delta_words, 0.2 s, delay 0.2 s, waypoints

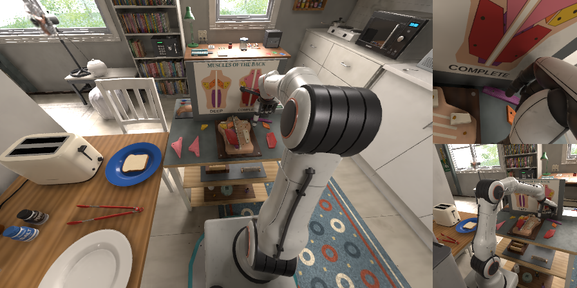R 243 537 678, -5 100 -4, 45 6 89, 68, tips 22 6 177, 21 127 178, 9 62 105, -14 57 94, -30 55 85. Base. Camera 1392, 0 75 66, 100 0 0

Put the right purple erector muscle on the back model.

R right 38 down 22 away 8 tipnear 2 ccw 11 tipright 1 open 1t500500500i500500500m500500499r500501499l500501499 B500500500
